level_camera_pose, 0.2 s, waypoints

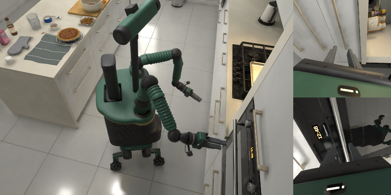R 406 1047 530, 97 20 -11, -20 98 5, 44. L 477 1471 1179, 80 27 -54, -1 -89 -46, 36. Base. Camera 2273, 1 77 63, 100 -1 0
R601762382597520489480598505044 L619868545580527446499411454036 B500500500

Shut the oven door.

R592760383597521490480598505044
